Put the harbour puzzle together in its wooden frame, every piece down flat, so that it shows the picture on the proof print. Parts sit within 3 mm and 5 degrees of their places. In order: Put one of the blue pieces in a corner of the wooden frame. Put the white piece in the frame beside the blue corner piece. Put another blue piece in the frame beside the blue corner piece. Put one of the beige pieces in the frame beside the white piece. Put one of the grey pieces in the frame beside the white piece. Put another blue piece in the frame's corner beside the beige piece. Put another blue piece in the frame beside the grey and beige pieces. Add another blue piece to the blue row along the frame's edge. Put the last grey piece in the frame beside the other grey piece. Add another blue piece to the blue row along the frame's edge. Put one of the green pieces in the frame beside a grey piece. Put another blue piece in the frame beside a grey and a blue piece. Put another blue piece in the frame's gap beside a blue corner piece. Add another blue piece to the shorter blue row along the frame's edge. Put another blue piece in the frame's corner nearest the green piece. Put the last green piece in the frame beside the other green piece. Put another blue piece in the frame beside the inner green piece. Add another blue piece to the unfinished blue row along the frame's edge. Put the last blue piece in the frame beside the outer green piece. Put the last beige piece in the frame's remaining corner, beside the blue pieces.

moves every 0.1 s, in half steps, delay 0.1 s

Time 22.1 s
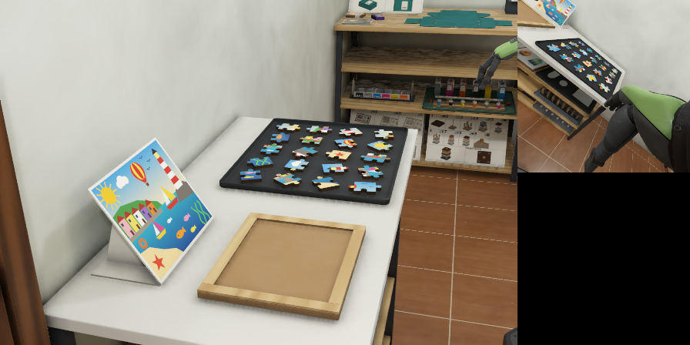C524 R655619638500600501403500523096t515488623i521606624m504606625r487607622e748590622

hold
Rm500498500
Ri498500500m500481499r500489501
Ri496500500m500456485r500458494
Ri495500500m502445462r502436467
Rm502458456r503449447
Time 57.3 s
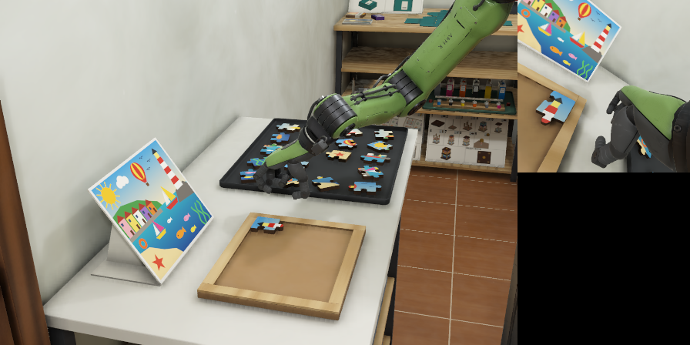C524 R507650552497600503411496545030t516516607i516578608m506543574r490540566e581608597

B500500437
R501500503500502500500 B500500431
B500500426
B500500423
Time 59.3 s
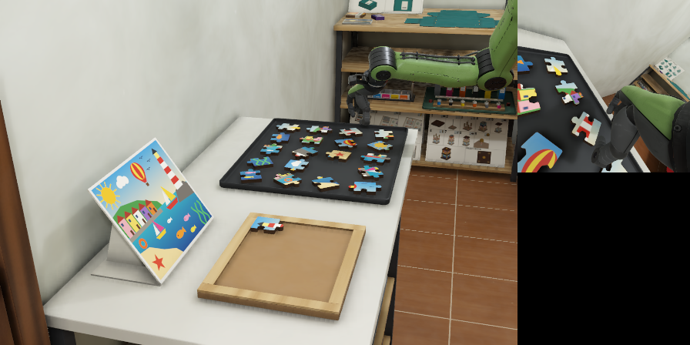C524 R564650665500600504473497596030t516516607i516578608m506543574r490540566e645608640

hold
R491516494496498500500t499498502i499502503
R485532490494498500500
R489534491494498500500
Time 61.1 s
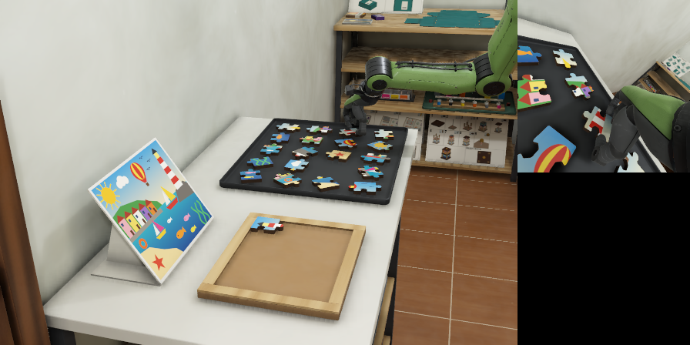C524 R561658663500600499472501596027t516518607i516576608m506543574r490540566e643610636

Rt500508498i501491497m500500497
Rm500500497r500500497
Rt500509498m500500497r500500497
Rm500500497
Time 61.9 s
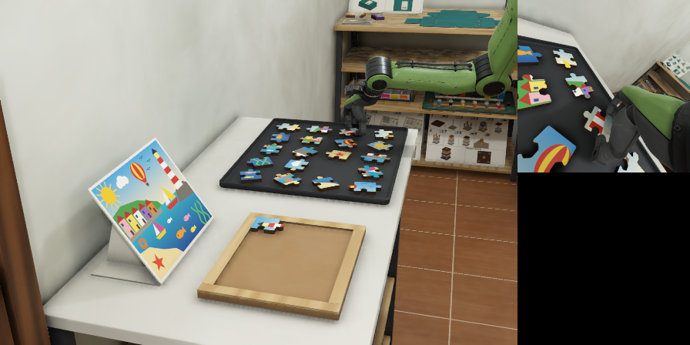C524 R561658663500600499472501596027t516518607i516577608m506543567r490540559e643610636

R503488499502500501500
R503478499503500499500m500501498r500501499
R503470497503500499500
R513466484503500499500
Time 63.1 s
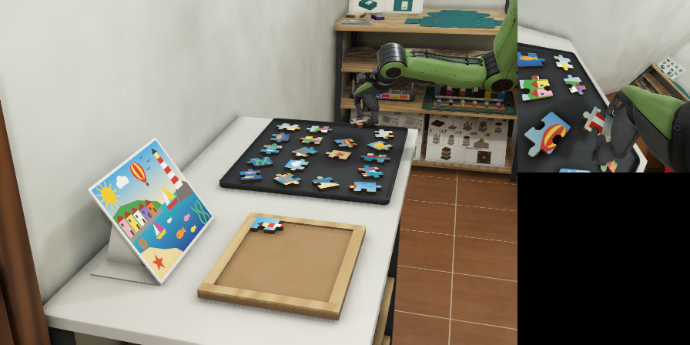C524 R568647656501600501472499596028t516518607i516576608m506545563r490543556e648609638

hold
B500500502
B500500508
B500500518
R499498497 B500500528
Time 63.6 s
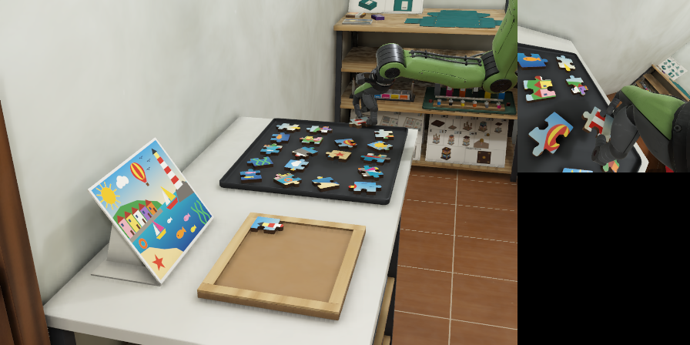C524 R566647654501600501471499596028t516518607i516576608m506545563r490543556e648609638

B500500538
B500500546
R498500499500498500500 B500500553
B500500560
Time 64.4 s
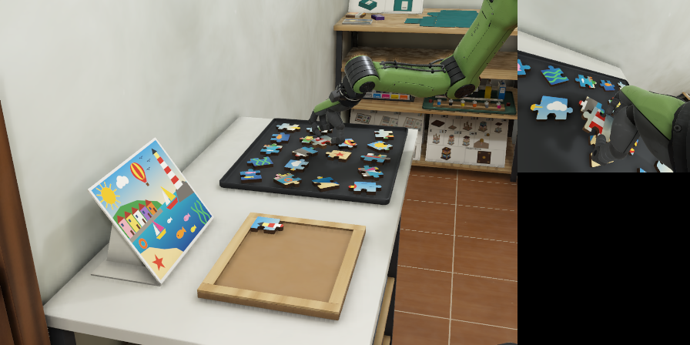C524 R533647613501600501438499579028t516518607i516576608m506545563r490543556e615609626

B500500579
B500500580
B500500579
B500500577
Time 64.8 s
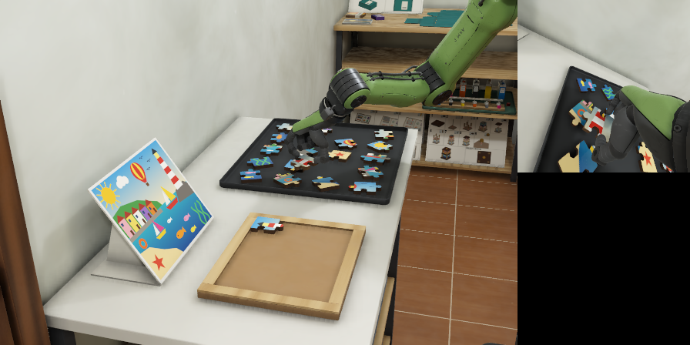C524 R522647584500600501423499564028t516518607i516576608m506545563r490543556e601609616

B500500574
B500500570
B500500565
B500500559
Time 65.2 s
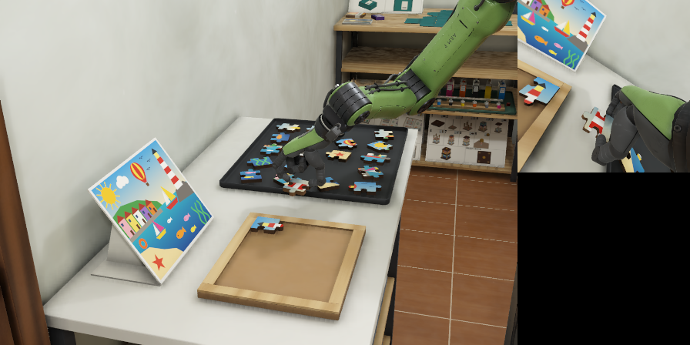C524 R516647548500600502410499543028t516518607i516576608m506545563r490543556e583609596

B500500552
B500500543
B500500534
R501500503 B500500526
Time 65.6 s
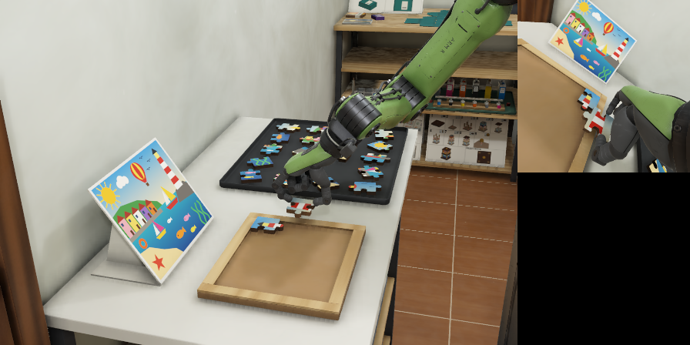C524 R517647529500600502405499531028t516518607i516576608m506545563r490543556e578609587

B500500517
hold
hold
hold
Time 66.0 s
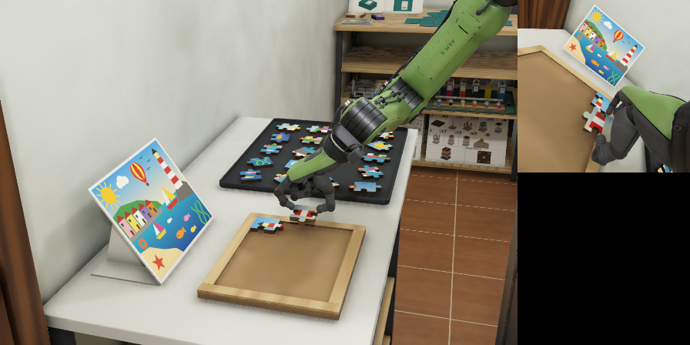C524 R518647524500600502404499527028t516518607i516576608m506545563r490543556e576609582

R485498500499502502500 B500500500
R471496501501502503500
R467496502501502503500
R471498503501502503500
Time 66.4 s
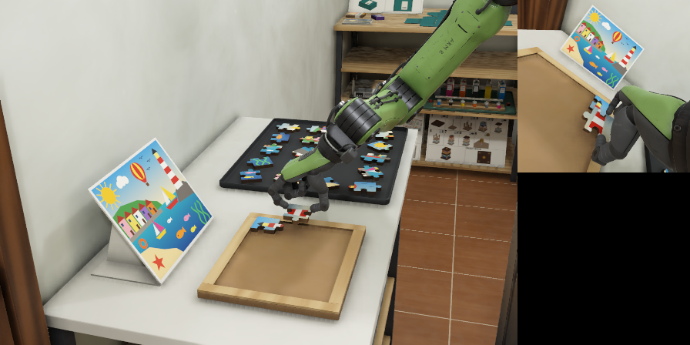C524 R513647524498600502404497528028t516518607i516576608m506545563r490543556e574608581

R481498503499502502500
hold
hold
R502500501500500500500
R500500500
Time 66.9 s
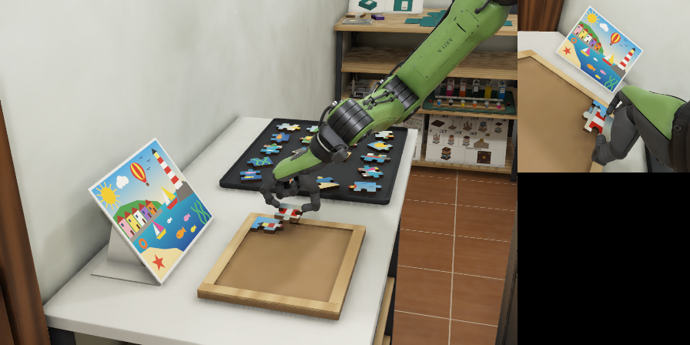C524 R510646524497600502404496529028t516518607i516576608m506545563r490543556e573608581

hold
R501506498498500499500
R502520496496500500500
R502526496494500500500
R501522498
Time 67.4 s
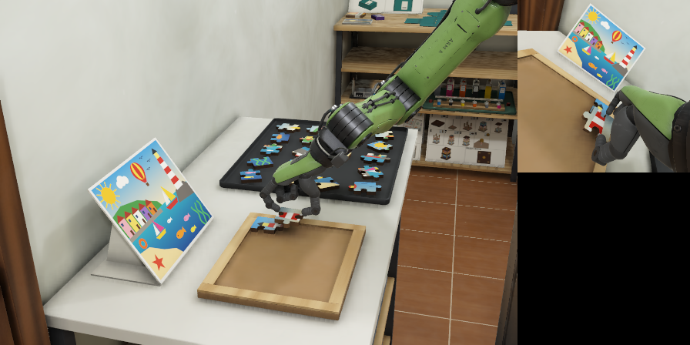C524 R511650523497600500404498529028t516518607i516576608m506545563r490543556e574608581

R500514500498500499500
R500508500
R500506500
R500506500
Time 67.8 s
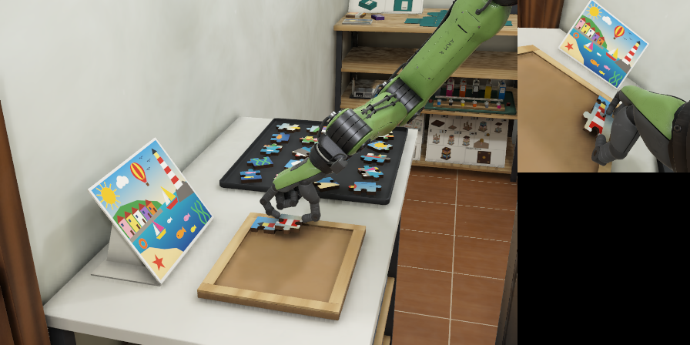C524 R510652523498600499404498529028t516518607i516576608m506545563r490543556e575609581

R501506498500500500500
R501504498
R500504500500500500500
R500504500
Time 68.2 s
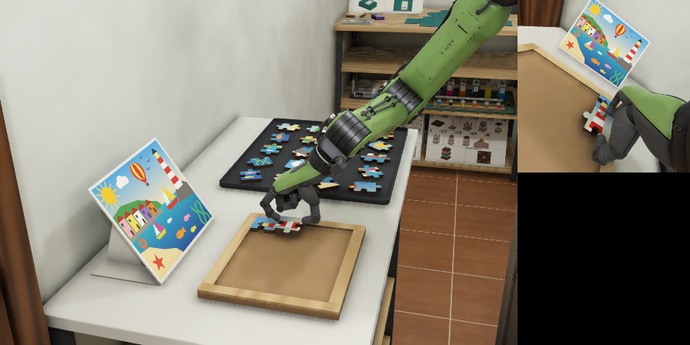C524 R510654523498600498404499529028t516518607i516576608m506545563r490543556e575609581

R500504500
R500502500
R500502500
hold
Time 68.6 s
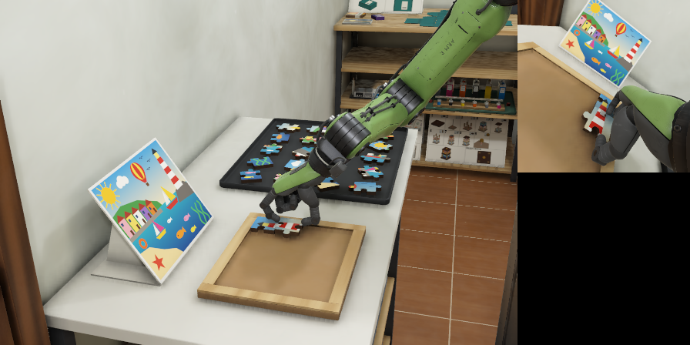C524 R510654524498600498404499529028t516518607i516576608m506545563r490543556e575609581

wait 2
Rt500504499i501495499
Rt501500500i500499500
Rt500498500i500502500
Rt499498501i499503501
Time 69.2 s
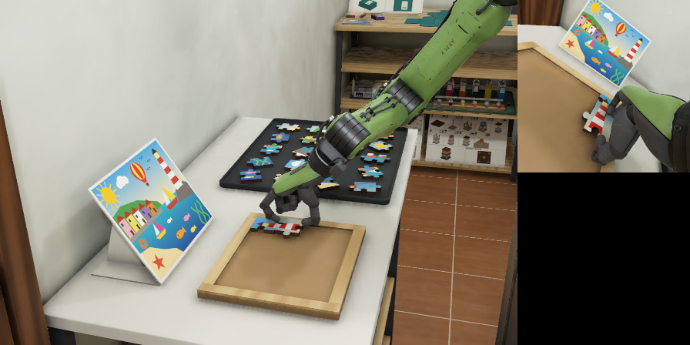C524 R510654524498600498404499529028t517518607i516576608m506545563r490543556e575609581

Rt499498501i499503500m500500501
Ri500501500m500499505r500498505
Rm500498507r500499505
Rt500500499m500498508r500499505
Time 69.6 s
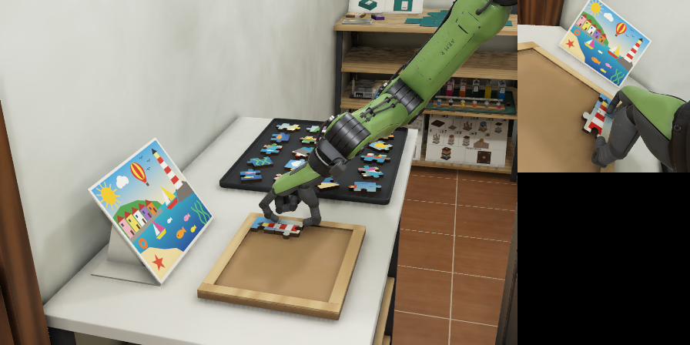C524 R510654524498600498404499529031t516516608i516579608m506544567r490541559e575609581

Rm500500506r500499505
Rm500501504r500499505
Rr500499504
R500496500
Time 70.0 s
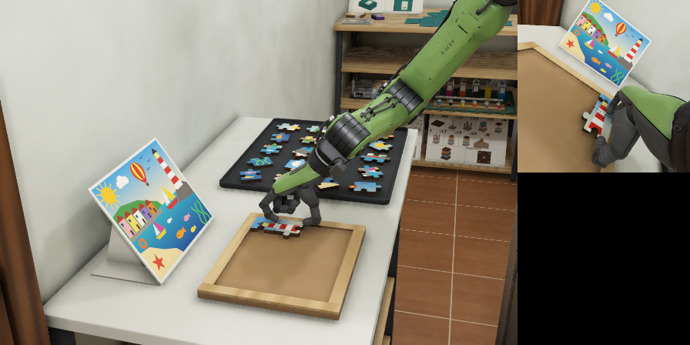C524 R510654524498600498404499529031t516516607i516579608m506544573r490540565e575609581

R500488500m500500501e500488500
R501474498e500472500
R501460498e500462500
R502450501e497458501
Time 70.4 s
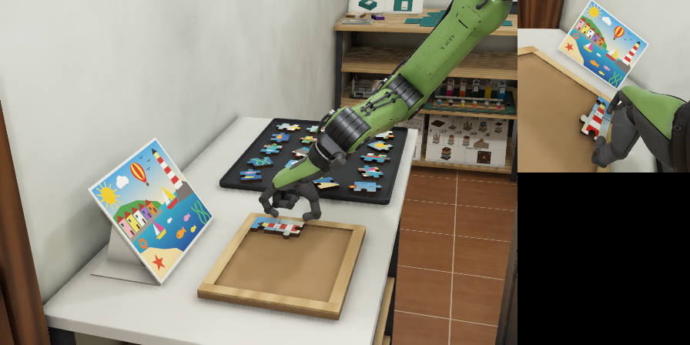C524 R510650523498600498404499529031t516516607i516579608m506544574r490540566e575607581

R500448500e497456501
R499454502e498456499
R499458502e500456500
R500456500e500456500
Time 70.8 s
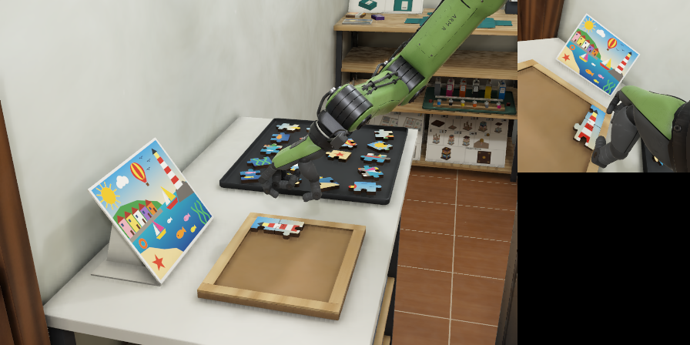C524 R510638524498600499404498529031t516516607i516579608m506544574r490540566e575594581

R500454500e500456500
R500454500e500456500
R502456501e500456500
R502458501e500458500
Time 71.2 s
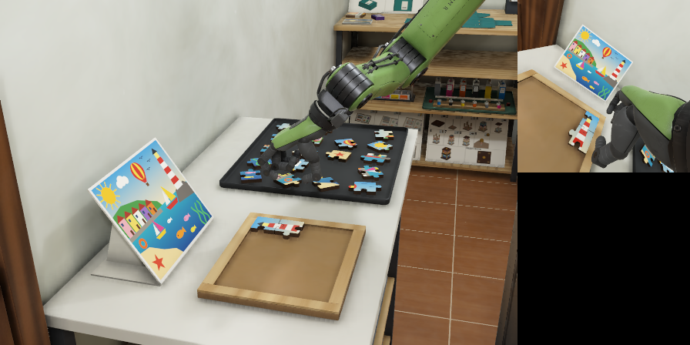C524 R510628523498600499404498529031t516516607i516579608m506544574r490540566e575584581

R500458500e500458500
R500462500e500458500
R500470500e503460499
R500482500e504474500
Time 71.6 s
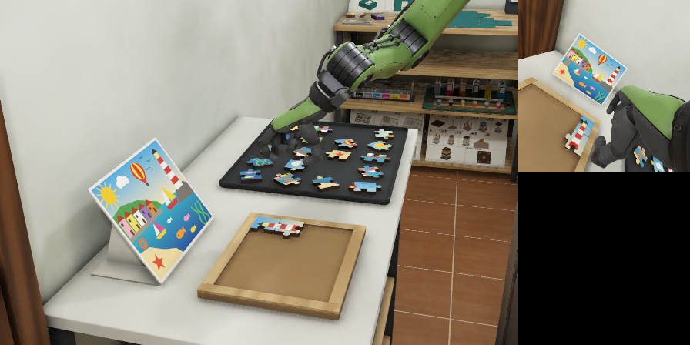C524 R510620524498600498404499529031t516516607i516579608m506544574r490540566e575575581

hold
hold
hold
hold
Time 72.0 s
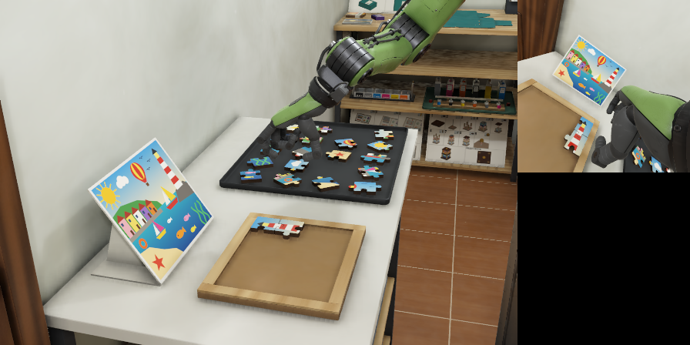C524 R510619524498600498404499529031t516516607i516579608m506544574r490540566e575574581

R516512513499514497500
R532528528497530492500
R545540538495542491500
R554544543495550491500
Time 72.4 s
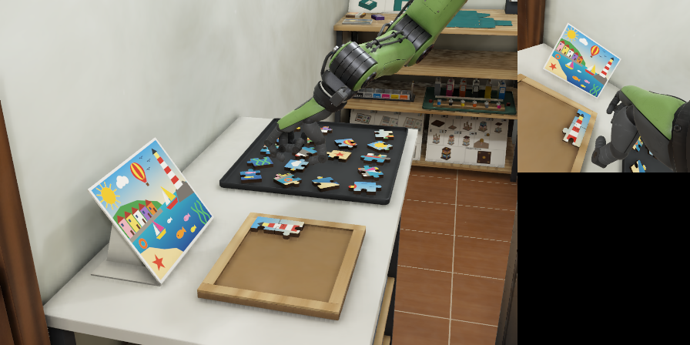C524 R515624527502600496410503543031t516516607i516579608m506544574r490540566e577575581

R560548548497556492500
R566550551499558493500
R568548551502560494500
R570546550503560497500
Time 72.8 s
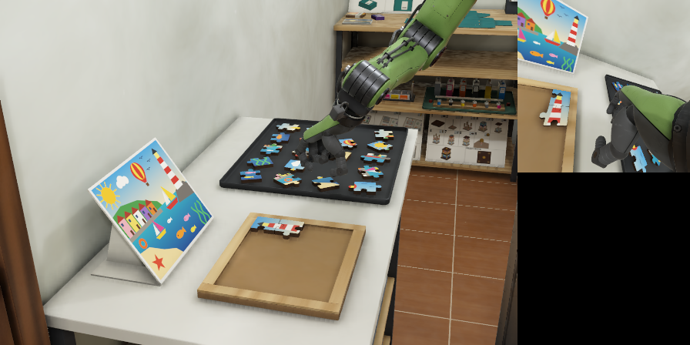C524 R529634538504600492436509577031t516516607i516579608m506544574r490540566e584578584

R571546548505560498500
R572544547508558501500
R569540543510554502500
R564534539510548502500
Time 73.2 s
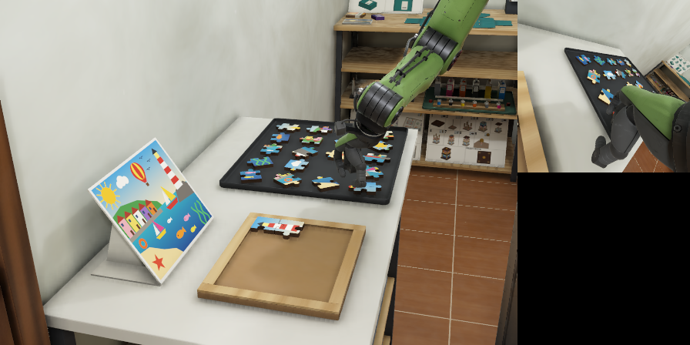C524 R546645550501600496481504598031t516516607i516579608m506544574r490540566e595582584

R553526530509538504500
R538518522507528503500
R521512511
R507504503503504499500
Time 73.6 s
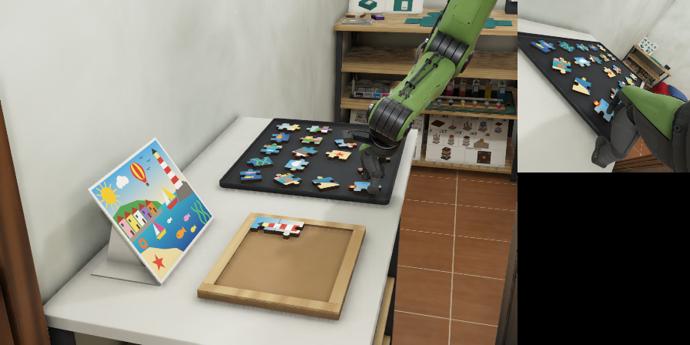C524 R555650555498600502502498600031t516516607i516579608m506544574r490540566e599583584

hold
R498500499500500500500
B500500499
R500498500 B500500489
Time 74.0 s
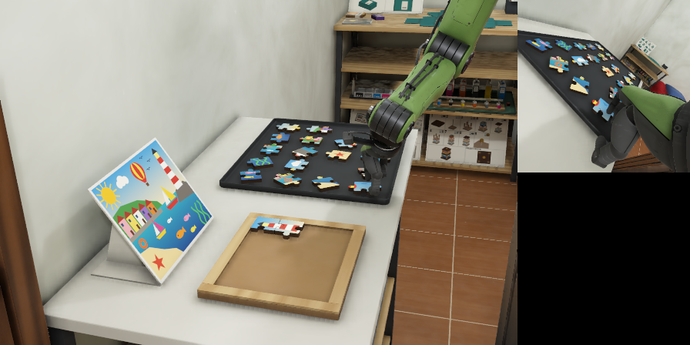C524 R555650555499600502502498600031t516516607i516579608m506544574r490540566e599583583

B500500472
B500500458
B500500455
B500500464
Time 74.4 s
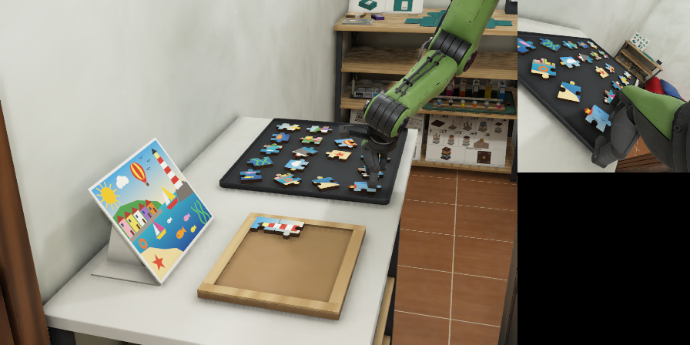C524 R557650567499600503513498599031t516516607i516579608m506544574r490540566e604583590

B500500482
hold
hold
hold
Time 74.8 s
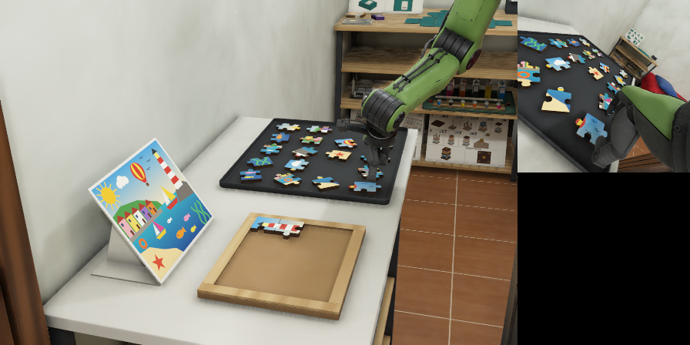C524 R558650570499600503516498599031t516516607i516579608m506544574r490540566e606583592

R500500500
hold
hold
R497516501t499497502i499501502
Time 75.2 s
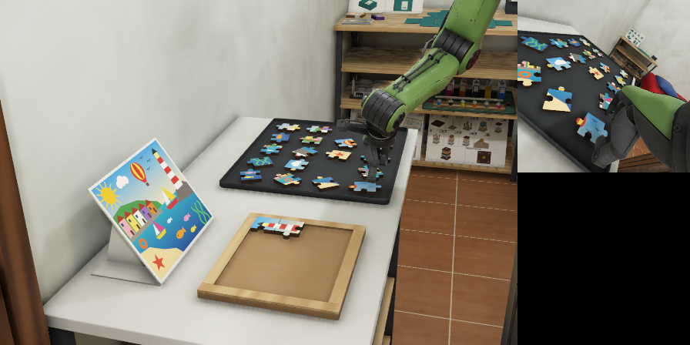C524 R558650570499600502516498599031t516516607i516579608m506544574r490540566e605583592

R497534501498502499500
R497534501
R500526500498500499500
R500516500
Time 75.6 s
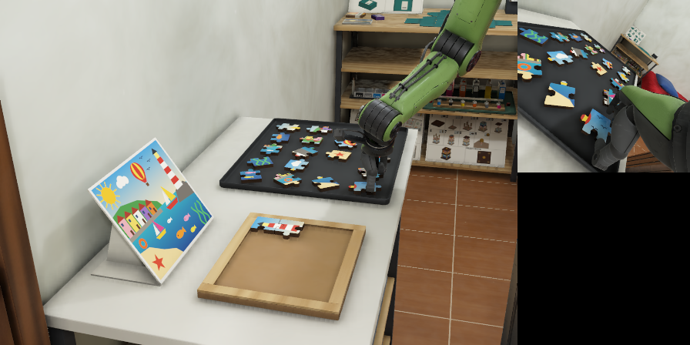C524 R557656570500600501517499599034t515513609i515580610m506544574r490540566e605584590

R500510500498500499500
hold
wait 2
Rt501506497i501495497
hold
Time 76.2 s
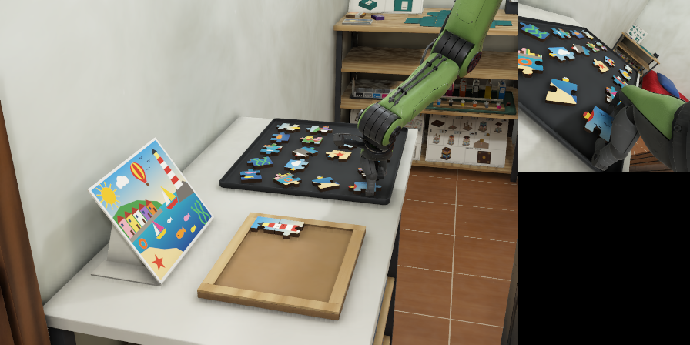C524 R557658570500600500517500599034t515513609i515580610m506544574r490540566e605584589

Rt501505498
Rt501505500i501495500
Rt500502499i500497499
Rt501505498i501494498m500500497r500500498
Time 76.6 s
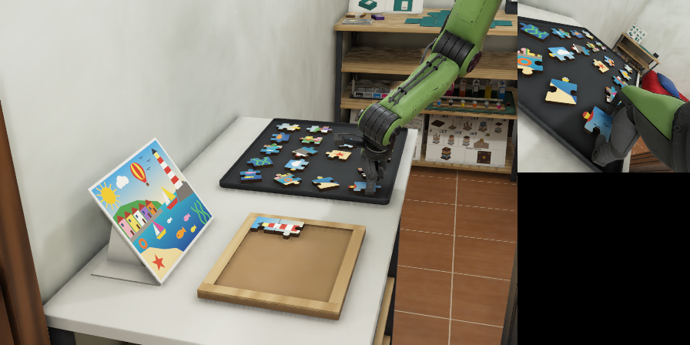C524 R557658570500600501517499599028t516518607i516576608m506544574r490540566e605584589

Rt500509498i501491497r500500497
Rm500500497
Rm500500497r500500497
Rt500508498m500500497r500500497
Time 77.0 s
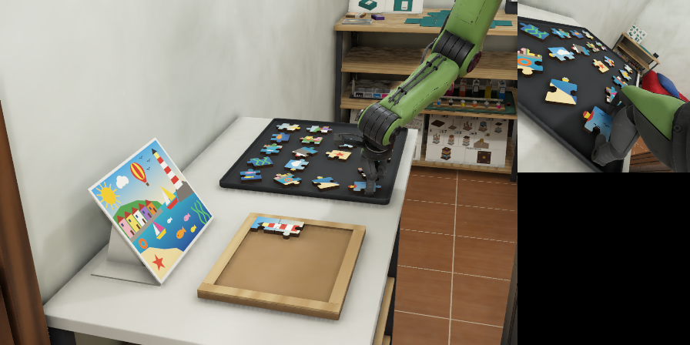C524 R557658570500600501517499599027t516518607i516576608m506544571r490540563e605584589

Rm500500497
Rm500500497r500500497
hold
R503496499500500500500m500500497r500501497
R503490499
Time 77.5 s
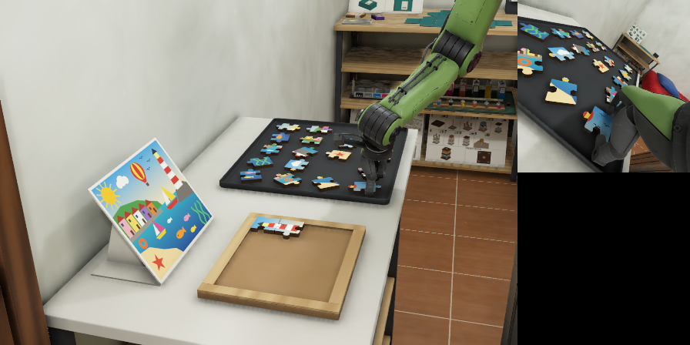C524 R557658570500600501517499599027t516518607i516576608m506544567r490540559e605584589

R503482499502500501500m500500497r500501498
R501474498
R487472499502496501500
R461474501499486502500m500501499r500502499
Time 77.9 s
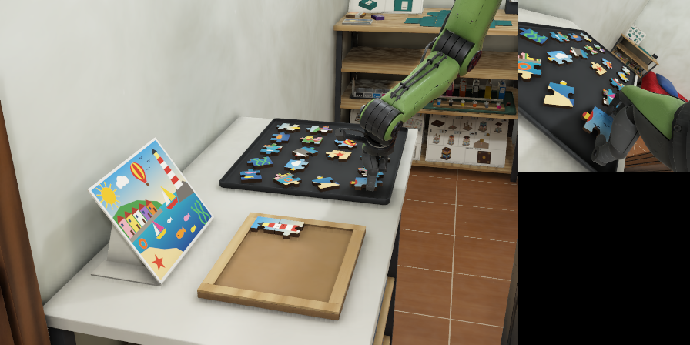C524 R557653570500600502516499599027t516518607i516576608m506544563r490541557e605584591

R435476501497476503500
R417476503497468501500
R403480504497460501500
R394488505496454500500
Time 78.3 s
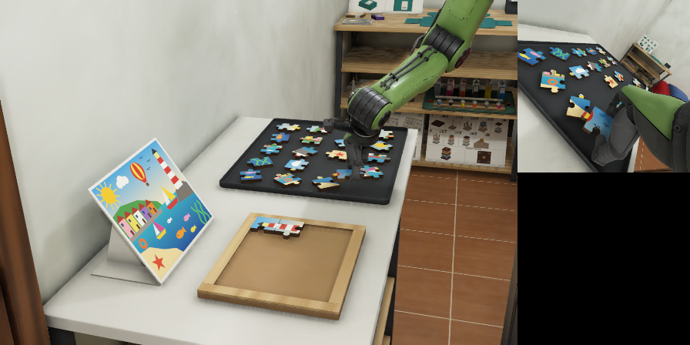C524 R545649571498600500500500600028t516518607i516576608m506545563r490543556e598582592

R394494506498450499500
R395496509498448499500
R400498513499446502500
R406500518501448503500
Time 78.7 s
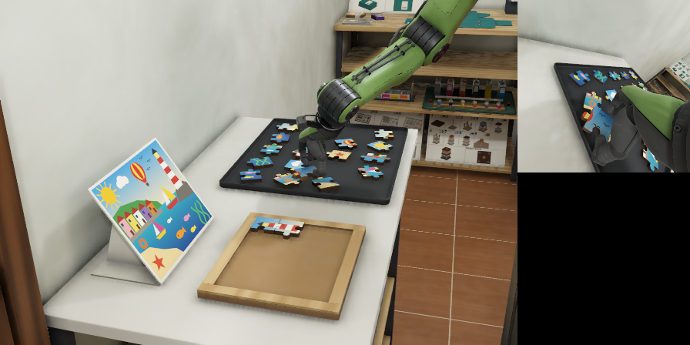C524 R519647572500600498459502591028t516518607i516576608m506545563r490543556e585576593

R416498522503450503500
R429496521505454504500
R442496520505462504500
R458494518505470504500
